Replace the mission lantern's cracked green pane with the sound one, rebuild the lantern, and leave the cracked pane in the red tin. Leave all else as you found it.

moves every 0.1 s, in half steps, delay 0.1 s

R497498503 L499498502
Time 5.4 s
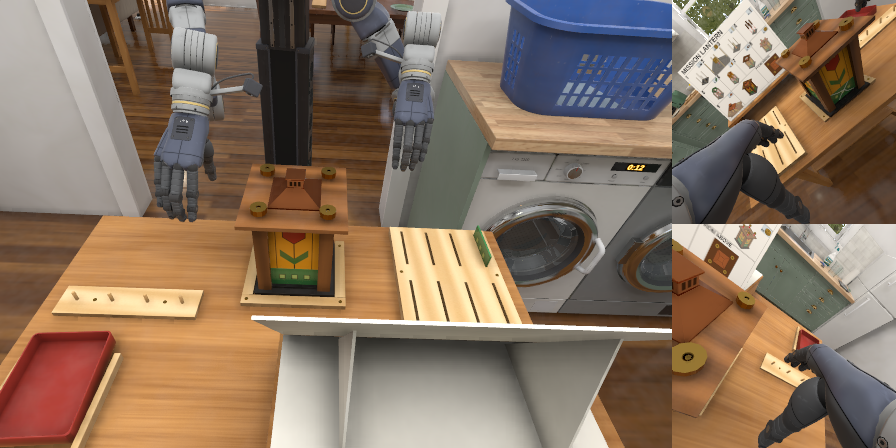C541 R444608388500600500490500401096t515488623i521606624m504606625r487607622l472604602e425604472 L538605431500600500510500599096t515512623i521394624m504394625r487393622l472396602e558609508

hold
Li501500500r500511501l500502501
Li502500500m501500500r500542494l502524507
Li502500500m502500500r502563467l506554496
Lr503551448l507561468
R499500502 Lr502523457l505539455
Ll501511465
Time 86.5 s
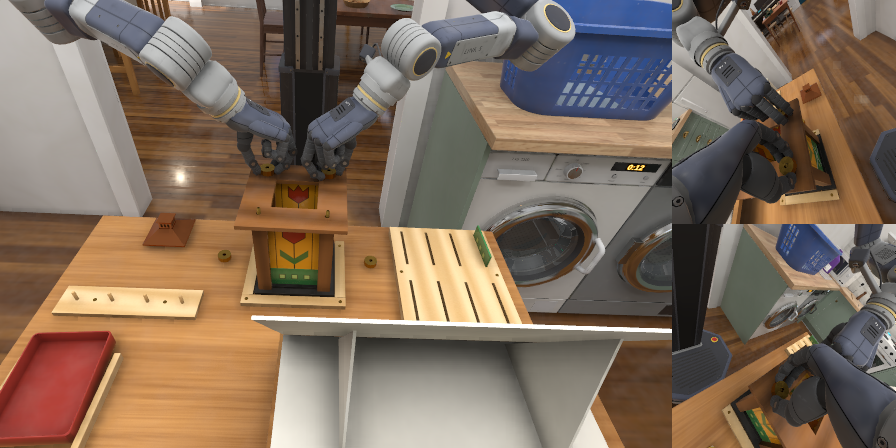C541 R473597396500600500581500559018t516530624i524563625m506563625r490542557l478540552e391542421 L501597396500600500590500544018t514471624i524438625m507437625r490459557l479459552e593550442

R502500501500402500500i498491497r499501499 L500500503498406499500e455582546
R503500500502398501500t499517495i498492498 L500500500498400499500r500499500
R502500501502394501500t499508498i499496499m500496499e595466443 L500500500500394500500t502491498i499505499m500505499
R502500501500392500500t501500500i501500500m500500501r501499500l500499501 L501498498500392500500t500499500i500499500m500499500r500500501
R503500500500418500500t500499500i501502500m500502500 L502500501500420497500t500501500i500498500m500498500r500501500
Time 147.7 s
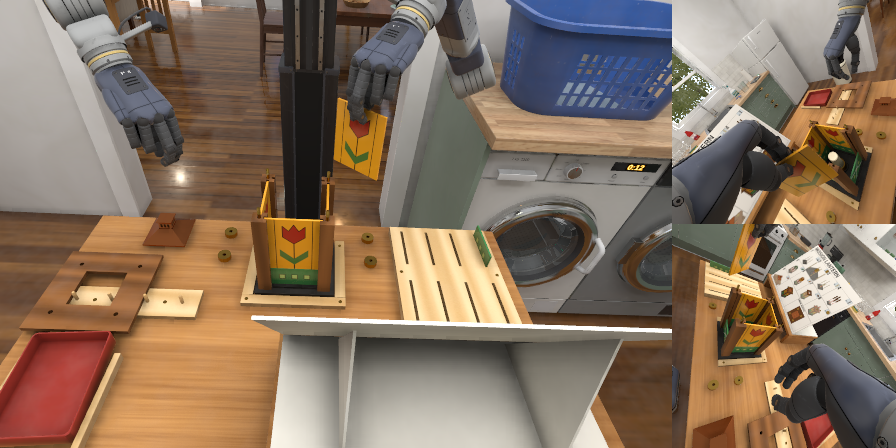C541 R432588389500600500576500435015t515532625i524561625m506562625r490540566l479539559e360520461 L515569395486598488565518574000t514458624i523447626m506446625r490458556l478458551e579573464

L536500503502536501500
L533502504502536501500
L532502502502538501500
L530502501502538501500
R505498504 L530504501502536501500
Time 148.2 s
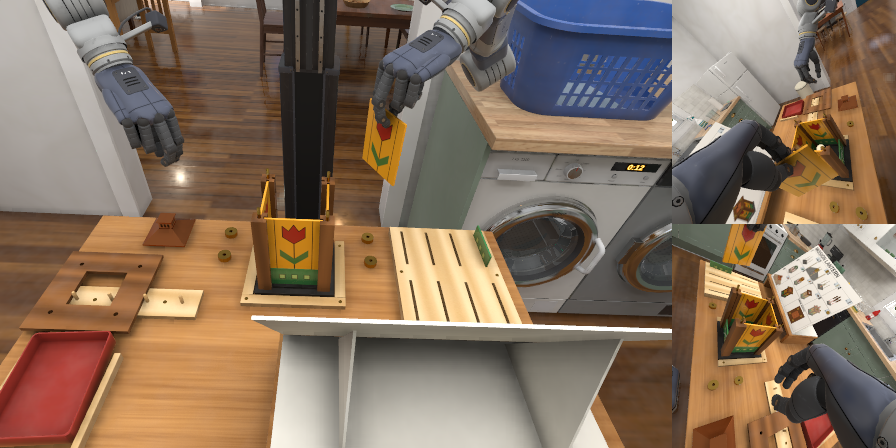C541 R432588389500600500576500435015t515532625i524561625m506562625r490540566l479539559e360520461 L525570395482598495587518546000t514458624i523447626m506446625r490458556l478458551e587567463

R518498507497506497500 L529504503502536501500t509454468i493528484m497526482r500499500
R535500510494514495500 L529504503502536501500e523472475
R556500514489522494500 L532508502502534501500
R571500516486526492500 L532516502500532500500
R577500519486528489500 L529534503500526500500
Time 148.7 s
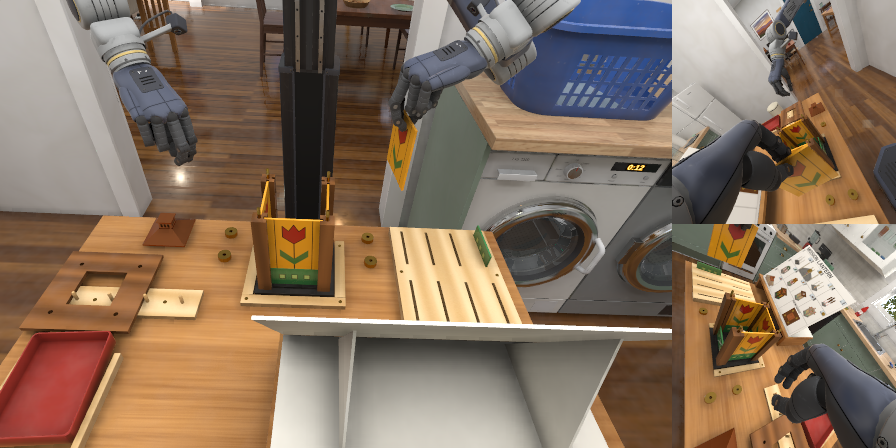C541 R442589391503600494568493427015t515532625i524561625m506562625r490540566l479539559e362528461 L533572395480598502597519514000t515458624i524447626m507446625r490457556l478458551e591562458

R579498517485530490500 L527554501501518498500
R578498514488530493500 L527576501
R575498512489532494500 L526592503500504500500e483522527
R573498508495532496500 L524600502e483520525
R573496505501532498500 L524598502e482520519
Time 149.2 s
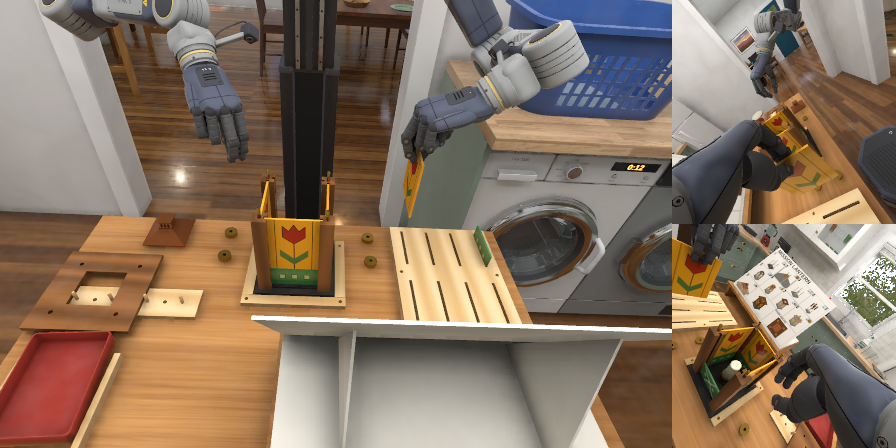C541 R464588394508598481543480412015t515532625i524561625m506562625r490540566l479539559e382563461 L541592395481598505598519503000t515458624i524447626m507446625r490457556l478458551e587566462

R572498504504534501500 L517586501e482518513
R570498502506532502500e643578485 L510570500e484514507
R557500505506528502500e629558499 L503550503e489508504
R547502509506524502500e597532494 L500534503
R541502507504520501500e566510469 L499526502
